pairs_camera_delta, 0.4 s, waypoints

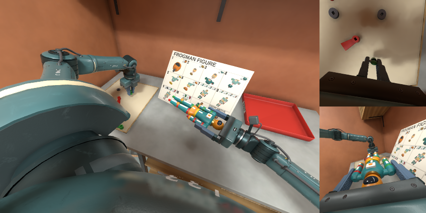R 179 43 490, -75 -49 44, 66 -53 54, 102. L -184 -91 783, -15 63 77, 63 -54 56, 21. Base. Head 47 44. Camera 528, 0 -72 -69

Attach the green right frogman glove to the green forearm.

R: position x=+0 y=+0 z=+0 rotation rx=+0.2 ry=-0.1 rz=+0.1 grip=-10 | L: position x=+72 y=-6 z=-58 rotation rx=-15.5 ry=-3.9 rz=-19.3 grip=-20 | base forward=+0 left=+0 turn_left=+0.0 | head pan=-0.5 tilt=-0.3
